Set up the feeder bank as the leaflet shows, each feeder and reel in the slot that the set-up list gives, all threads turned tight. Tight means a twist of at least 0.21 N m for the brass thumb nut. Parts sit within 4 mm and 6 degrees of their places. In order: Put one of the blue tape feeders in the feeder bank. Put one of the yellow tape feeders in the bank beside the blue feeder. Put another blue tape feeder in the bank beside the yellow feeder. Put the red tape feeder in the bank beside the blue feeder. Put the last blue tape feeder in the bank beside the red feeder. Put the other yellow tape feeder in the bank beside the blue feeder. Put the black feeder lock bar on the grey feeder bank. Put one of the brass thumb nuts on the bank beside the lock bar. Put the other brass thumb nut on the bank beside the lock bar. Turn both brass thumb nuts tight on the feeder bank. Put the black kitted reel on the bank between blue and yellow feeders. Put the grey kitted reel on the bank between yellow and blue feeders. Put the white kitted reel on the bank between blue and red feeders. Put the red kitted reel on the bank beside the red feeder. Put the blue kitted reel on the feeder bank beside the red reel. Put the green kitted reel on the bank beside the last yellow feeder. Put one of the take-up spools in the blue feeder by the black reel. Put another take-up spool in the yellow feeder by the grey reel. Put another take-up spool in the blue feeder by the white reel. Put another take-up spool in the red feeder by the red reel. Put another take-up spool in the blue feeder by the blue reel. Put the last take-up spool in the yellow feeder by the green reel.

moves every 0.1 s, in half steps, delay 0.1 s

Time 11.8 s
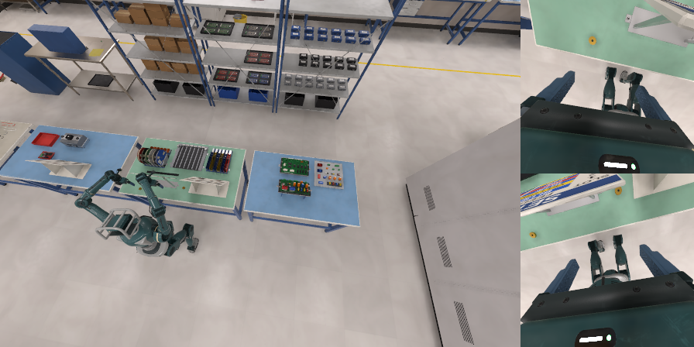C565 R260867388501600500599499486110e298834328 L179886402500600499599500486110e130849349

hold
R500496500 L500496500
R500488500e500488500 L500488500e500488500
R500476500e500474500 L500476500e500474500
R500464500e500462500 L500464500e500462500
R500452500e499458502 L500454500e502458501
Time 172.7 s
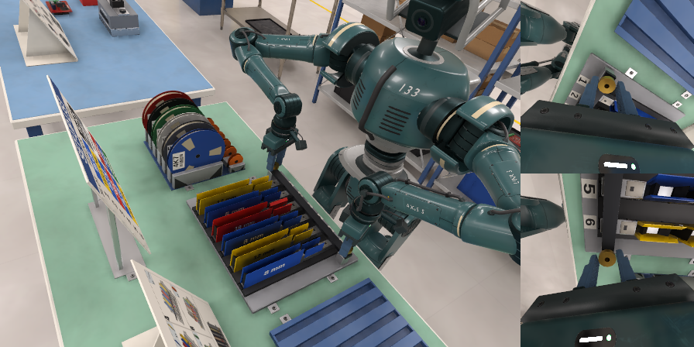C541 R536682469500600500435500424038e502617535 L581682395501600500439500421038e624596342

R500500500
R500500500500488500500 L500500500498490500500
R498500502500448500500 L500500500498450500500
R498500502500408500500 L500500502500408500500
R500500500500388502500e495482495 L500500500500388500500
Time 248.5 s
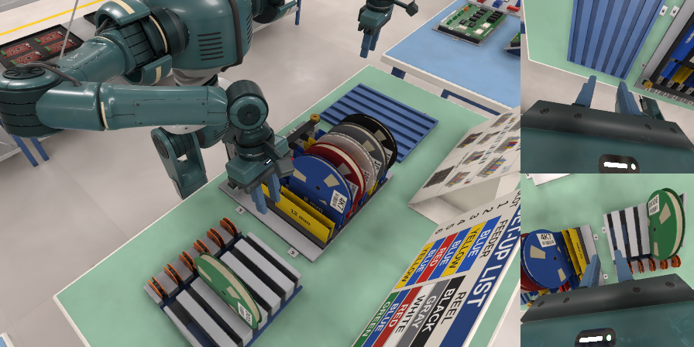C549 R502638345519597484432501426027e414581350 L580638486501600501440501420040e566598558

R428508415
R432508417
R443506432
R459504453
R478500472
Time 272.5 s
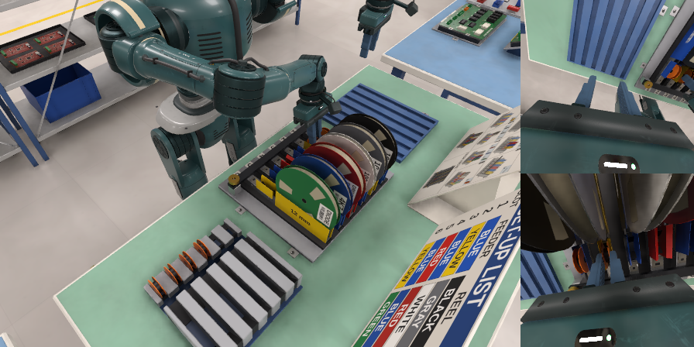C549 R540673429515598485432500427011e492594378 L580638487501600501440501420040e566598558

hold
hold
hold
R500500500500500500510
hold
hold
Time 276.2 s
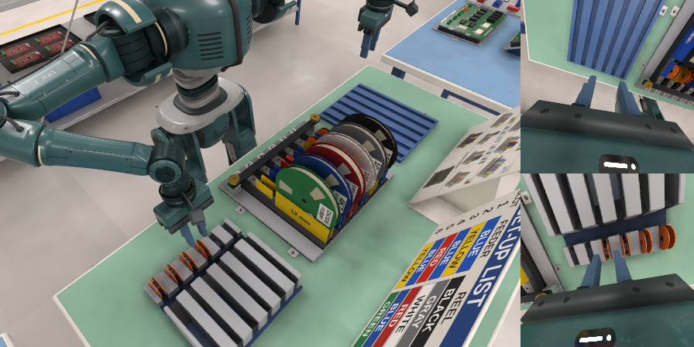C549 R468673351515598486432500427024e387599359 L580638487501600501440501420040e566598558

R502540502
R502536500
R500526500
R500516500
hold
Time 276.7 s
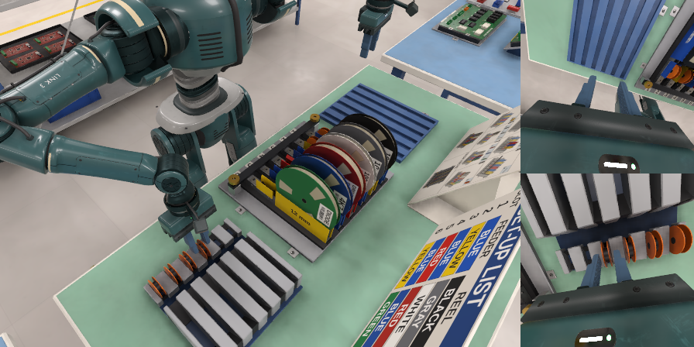C549 R469681351515598485432499427024e390600357 L580638487501600501440501420040e566598558

hold
hold
R500500500500500500476
hold
hold
hold
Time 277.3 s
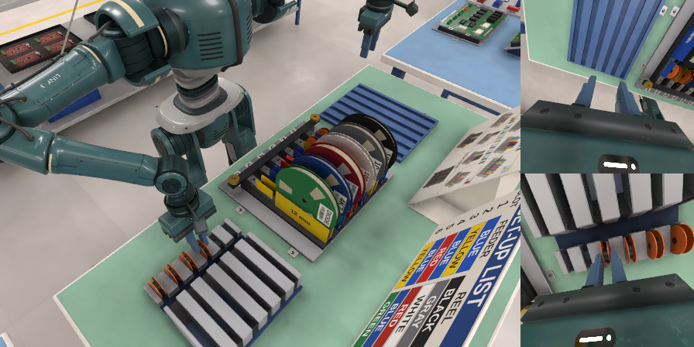C549 R469681351515598485432499427012e390600357 L580638487501600501440501420040e566598558

hold
hold
R500486502
R502464502
R513448515
R532444536
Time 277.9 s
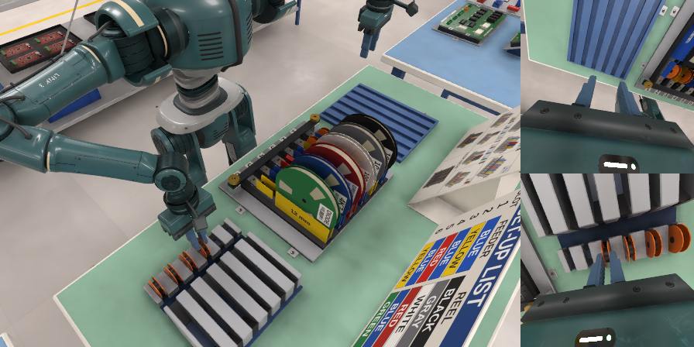C549 R469676351516598485432499427011e389599358 L580638487501600501440501420040e566598558

R552450560
R565462577e583474462
R572472585e605470459
R574474587502500498500e617466466
R576474587
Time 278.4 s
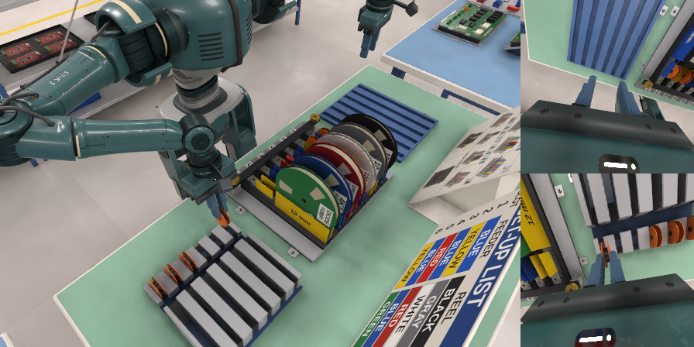C549 R483666369515598484432499427011e410593349 L580638487501600501440501420040e566598558

R574476589
R574480589
R576482589
R576488589
R574496589e634492535
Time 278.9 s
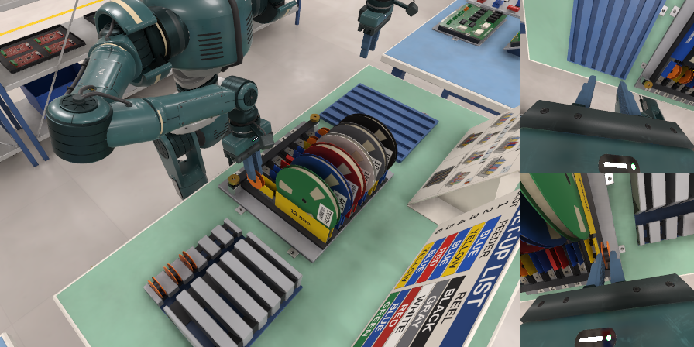C549 R503660392515598485432499427011e446588349 L580638487501600501440501420040e566598558

R574498589e625492545
R576500591e619498554
R574500589502500500500
R570500585
R557504568
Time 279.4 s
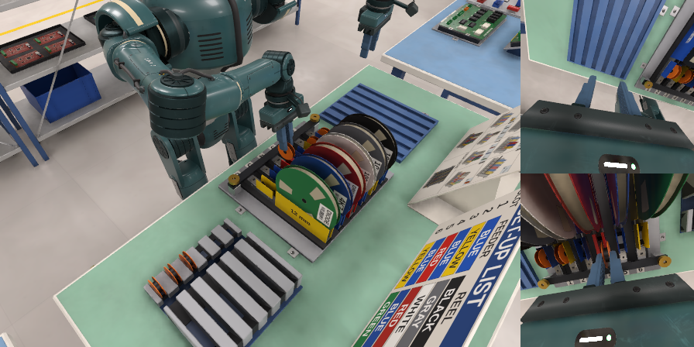C549 R522660415514598485432499427011e476588364 L580638487501600501440501420040e566598558

R537508545
R519510521
hold
hold
hold
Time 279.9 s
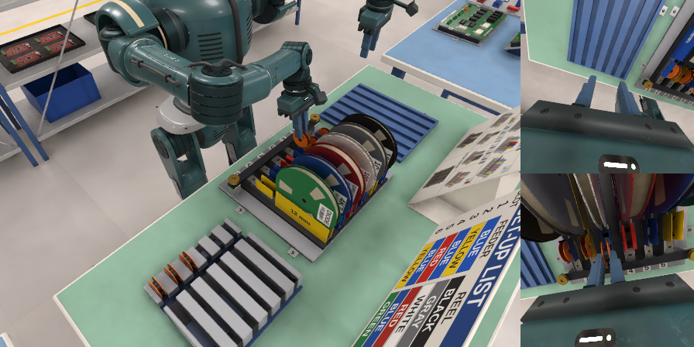C549 R529662423515598485432499427011e483590369 L580638486501600501440501420040e566598558

hold
R500500500
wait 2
R507510490500498500500
R515520483
R515526483
R509528489
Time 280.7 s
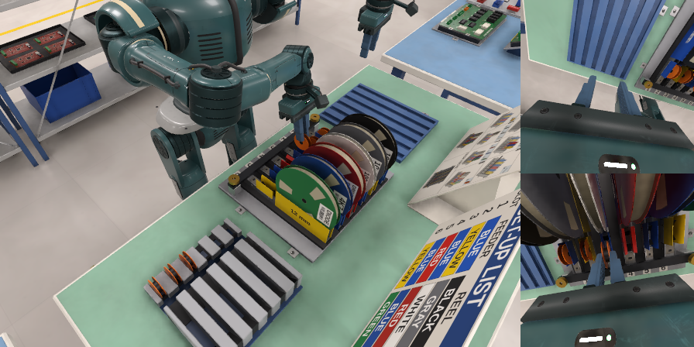C549 R531664421515598485432499426011e482592368 L580638487501600501440501420040e566598558

R502534494
R500536498
R500532500
R500524500
R500514500
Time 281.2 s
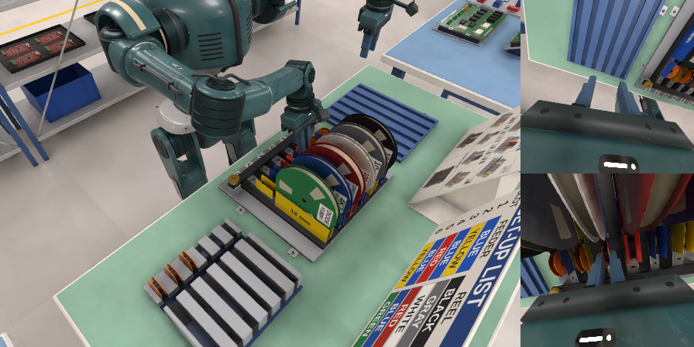C549 R532672420515598486432500426011e483596368 L580638487501600501440501420040e566598558

hold
hold
R502500500500500500500
hold
hold
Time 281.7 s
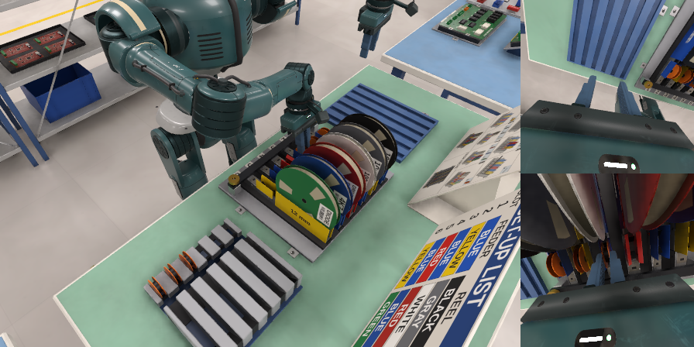C549 R532673421515598485432499426011e483596369 L580638487501600501440501420040e566598558

hold
R500502498500500500510
hold
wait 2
R500498500
R496482498
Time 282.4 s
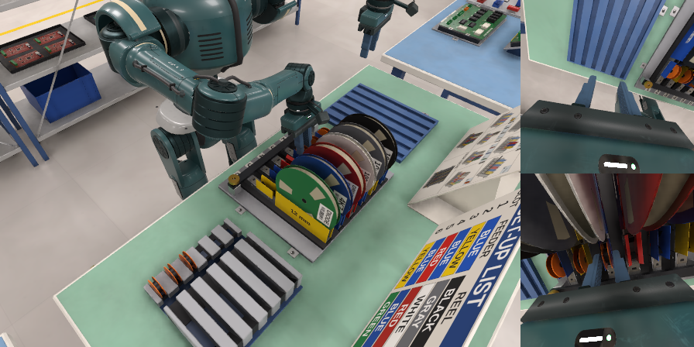C549 R532673420515598485432499426021e483596368 L580638487501600501440501420040e566598558

R493464491502500500503
R480456477
R463462457
R444480438
R433498425
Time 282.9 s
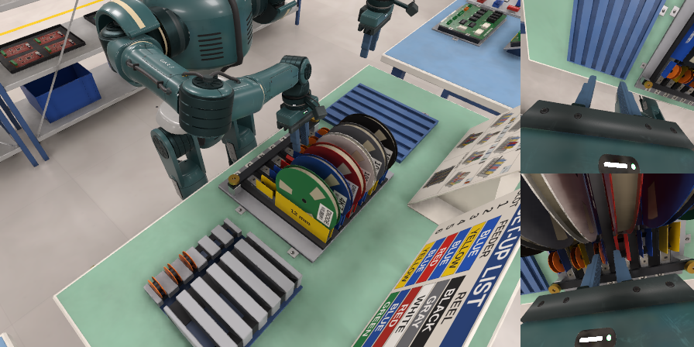C549 R526665414515598486432500426024e473591360 L580638487501600501440501420040e566598558

R425508419
R423510418
R425510419498500500500
R425510419e386496470
R424510416
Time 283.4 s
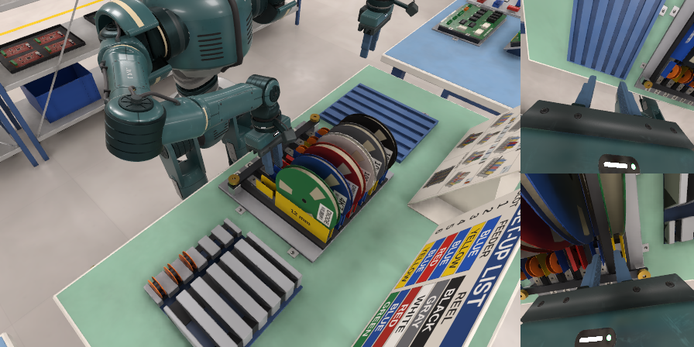C549 R507666393516598486433500426024e444591348 L580638487501600501440501420040e566598558

R424508416
R424510416
R426510417498500502500
R423510418
R423510418
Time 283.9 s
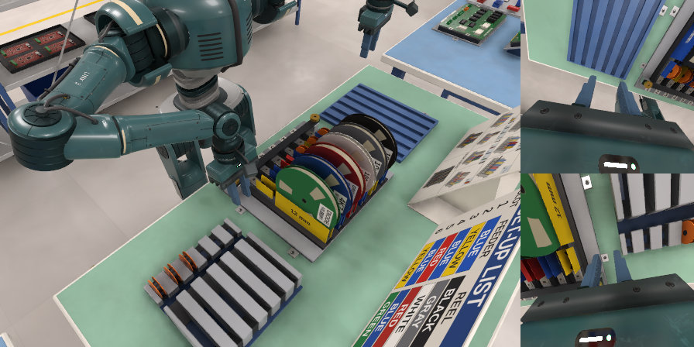C549 R487669371516598486433500426024e410594349 L580638487501600501440501420040e566598558

R424510416
R424510416
R425508421
R431508427
R446506442
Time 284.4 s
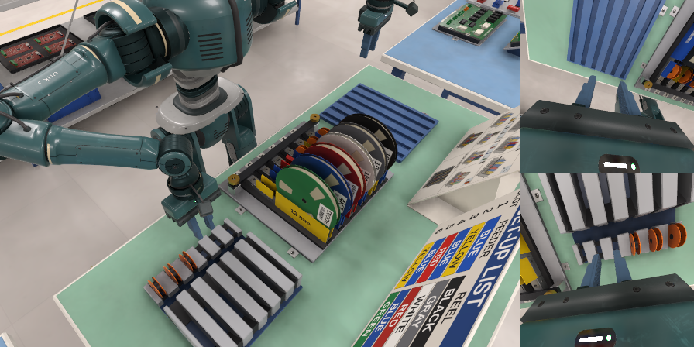C549 R468671350516598486433501426024e384600361 L580638487501600501440501420040e566598558

R463506459
R481502479
R493500491
hold
hold
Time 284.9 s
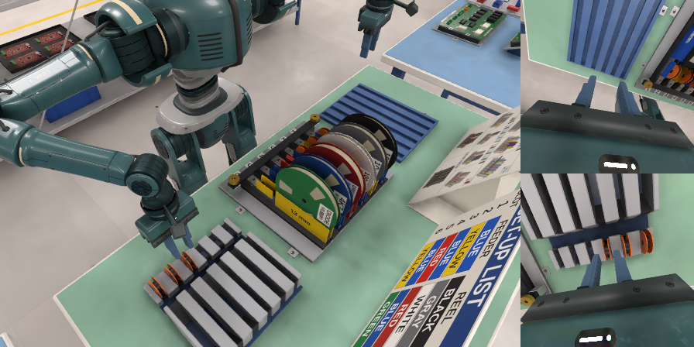C549 R461672343516598486433500426024e380601364 L580638487501600501440501420040e566598558

hold
R502516500500502500500
R502532500
R502540500
R500536502
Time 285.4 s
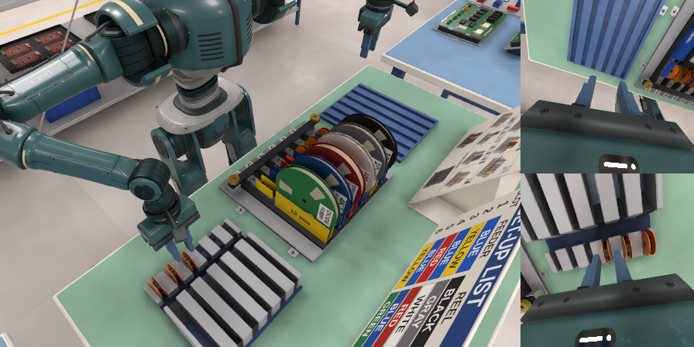C549 R462677343516598486432500427024e381601363 L580638487501600501440501420040e566598558

R500526500
R500516500
hold
hold
hold
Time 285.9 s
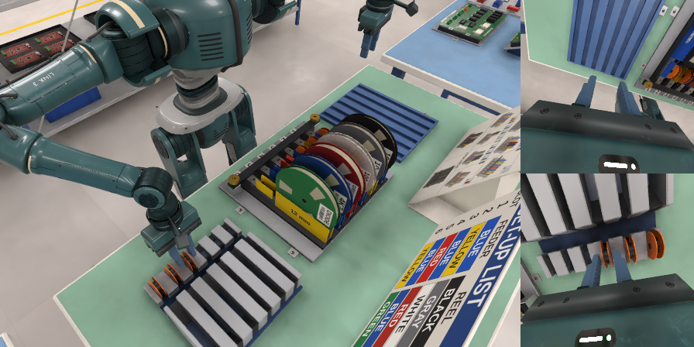C549 R462681343516598486432500427024e383602362 L580638487501600501440501420040e566598558

R500500500500500500476
hold
hold
hold
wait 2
R500488502
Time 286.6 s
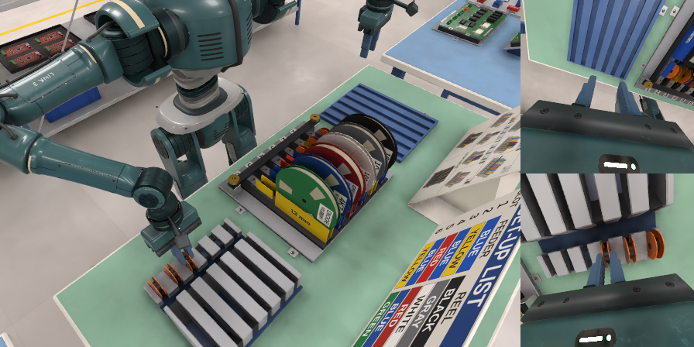C549 R462681343516598486432500427011e383602362 L580638487501600501440501420040e566598558

R502466502
R511450515
R530444534
R550454558
R565466575
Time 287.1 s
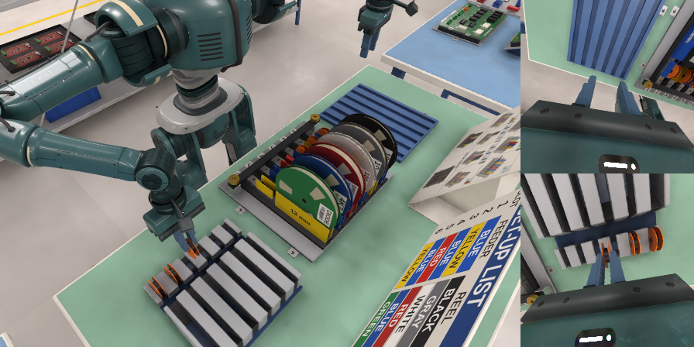C549 R467670350516598485432500427011e384600361 L580638487501600501440501420040e566598558

R572476583e581474454
R574478585
R574478585
R572480589
R572480589
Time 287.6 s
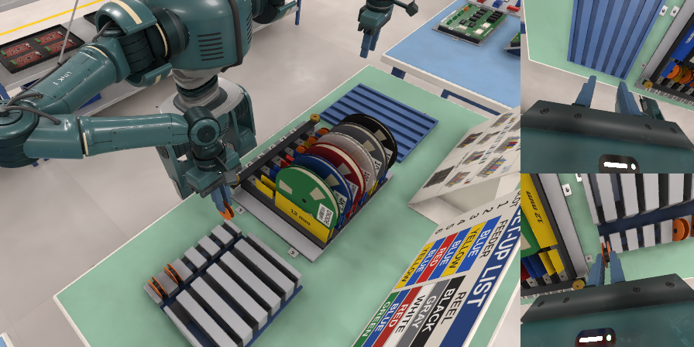C549 R485664372515598485432499427011e410594349 L580638487501600501440501420040e566598558

R574480587e635470485
R574482587
R574486587502500500500
R574492589
R574496587
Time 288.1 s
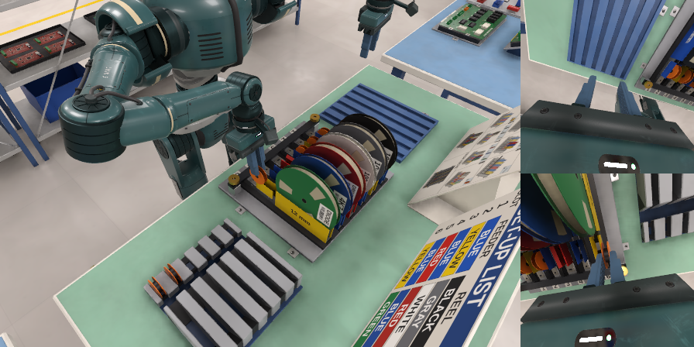C549 R504660395514598485432499427011e446589349 L580638487501600501440501420040e566598558

R572498587
R568500583
R555504568e583498544
R535510545
R517510519
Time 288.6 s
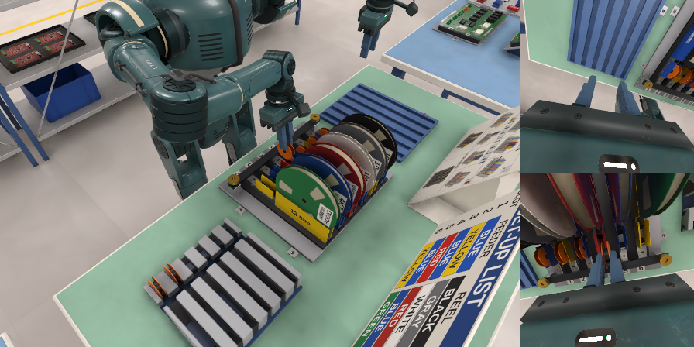C549 R520661413514598485432499427011e472589360 L580639487501600501440501420040e566598558

R506506506
hold
R500500500
hold
hold
R509508491
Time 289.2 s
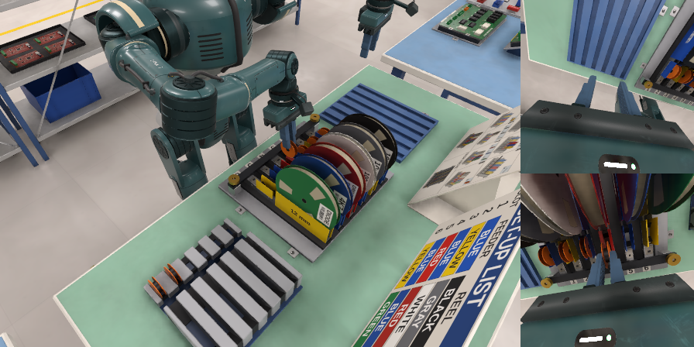C549 R520662414515598485432499427011e473590361 L580638487501600501440501420040e566598558

R515518481
R515526483
R509528489
R504532494500498498500
R502536498
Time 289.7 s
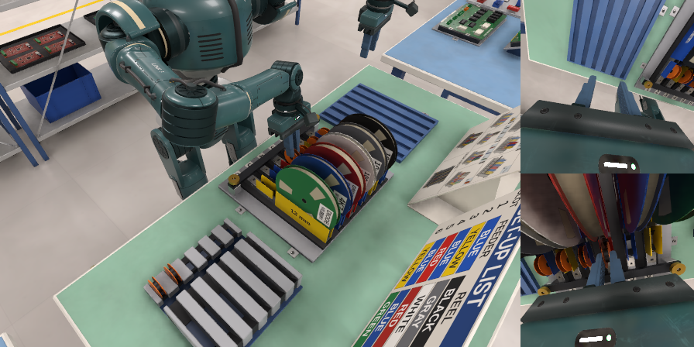C549 R523668411515598486432499427011e473594360 L580638487501600501440501420040e566598558

R500534500
R500524500
R500512500
hold
R500506498
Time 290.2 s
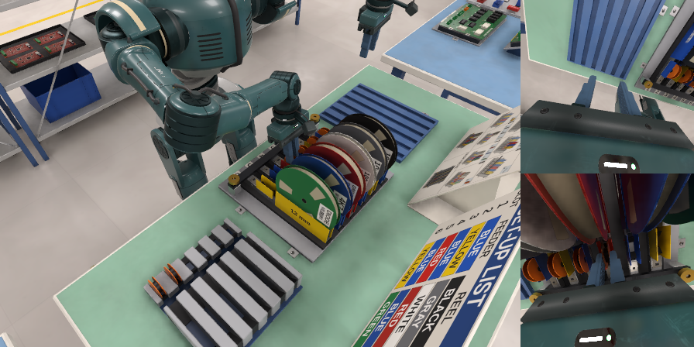C549 R523673411516598486432500426011e473596360 L580638487501600501440501420040e566598558

hold
R500500500
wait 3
R502500498500500500510
hold
hold
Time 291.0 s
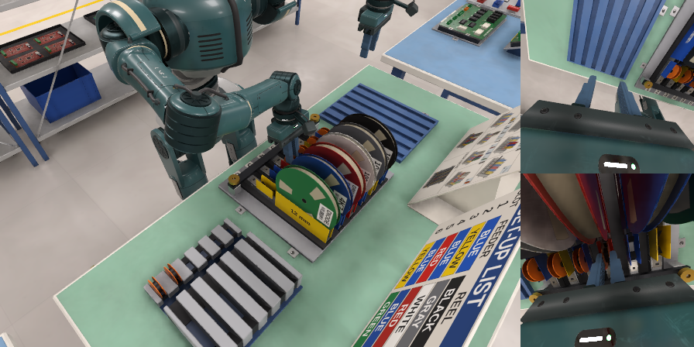C549 R523673411515598486432500426018e473596360 L580638487501600501440501420040e566598558

hold
hold
R496484498
R493464491500500500503
R480456477
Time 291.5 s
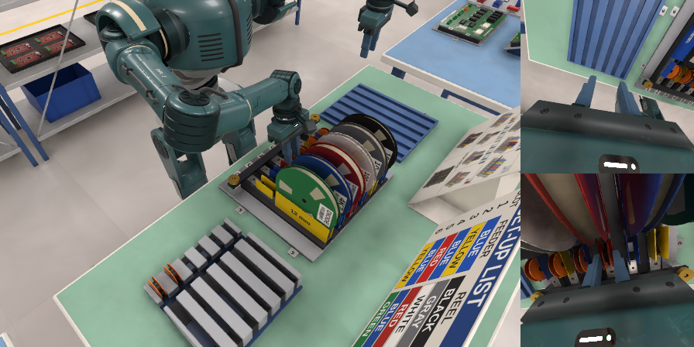C549 R523669410515598486432500426021e472594359 L580638487501600501440501420040e566598558

R463462459
R446480440
R433498427
R427508419
R425510419
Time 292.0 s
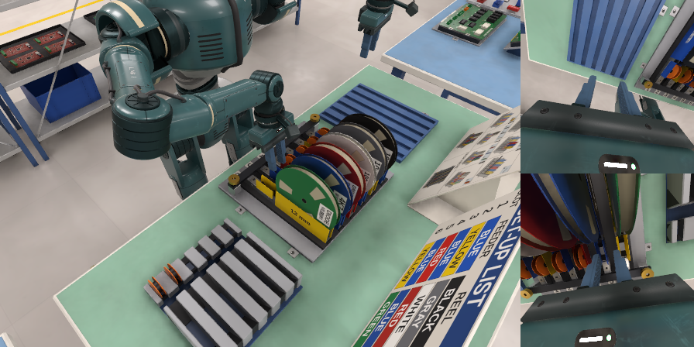C549 R510665397516598486432500426024e456591352 L580638487501600501440501420040e566598558

R425510419e377502479
R425510421e374502489
R425510419e376508501
R425510419
R423510418
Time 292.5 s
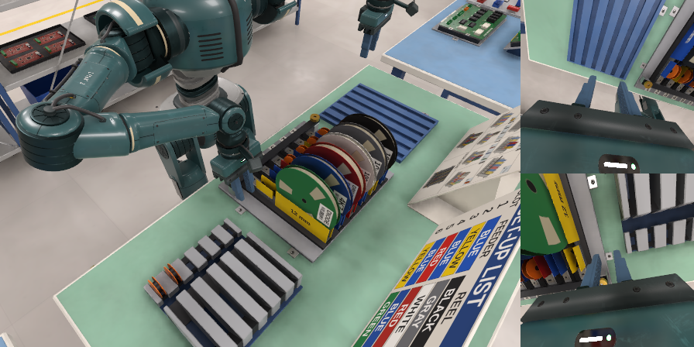C549 R489667374516598486432501426024e416594348 L580638487501600501440501420040e566598558

R423510418
R425510419
R425510419498502502500
R425508419
R425508419
